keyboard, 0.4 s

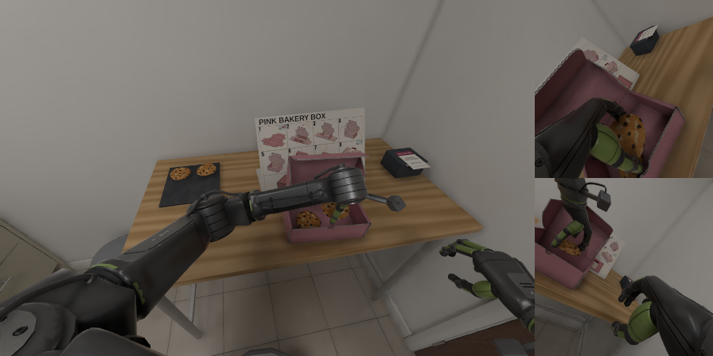R 413 443 198, 2 85 53, 3 -53 84, 35, tips 15 22 124, 24 72 125, 7 71 125, -10 40 67, -21 39 60. L 205 460 383, -2 100 8, -38 7 -92, 79, tips 15 4 125, 24 -90 126, 6 -90 125, -10 -42 56, -22 -42 51. Base. Head 17 42. Camera 1429, 0 67 74, 100 0 0

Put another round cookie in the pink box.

R> x1 L> d24 f54 w25 k4 q1 x15
